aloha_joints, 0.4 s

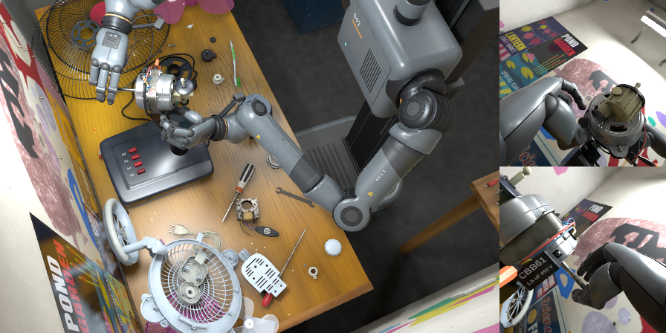R joints 77 49 -47 74 111 -43 -41, 754 -47 402, 42 43 -80, 28 77 57, 26, tips 17 26 124, 25 68 124, 6 68 124, -13 41 67. L joints 38 33 -43 111 117 60 -13, 658 26 374, 76 -56 34, -42 -81 -40, 5, tips 17 -31 108, 25 -61 109, 6 -44 75, -13 -40 67. Torso joints 592. Base. Camera 675 587 1384, -16 -35 -93, -94 33 4
[0.663, 0.568, -0.758, 1.934, 2.046, 1.053, -0.222, 0.05, 0.017, -0.031, 0.108, 0.025, -0.061, 0.109, 0.006, -0.044, 0.075, -0.013, -0.040, 0.067, 1.345, 0.856, -0.817, 1.289, 1.939, -0.743, -0.711, 0.27, 0.017, 0.026, 0.124, 0.025, 0.068, 0.124, 0.006, 0.068, 0.124, -0.013, 0.041, 0.067, 0.592, 0.000, 0.000, 0.000]

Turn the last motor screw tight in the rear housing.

[0.656, 0.564, -0.761, 1.932, 2.040, 1.059, -0.215, 0.07, 0.017, -0.029, 0.107, 0.026, -0.061, 0.108, 0.006, -0.044, 0.075, -0.013, -0.040, 0.067, 1.344, 0.854, -0.817, 1.290, 1.937, -0.740, -0.712, 0.27, 0.017, 0.026, 0.124, 0.026, 0.068, 0.124, 0.006, 0.068, 0.125, -0.013, 0.041, 0.067, 0.592, 0.000, 0.000, -0.001]
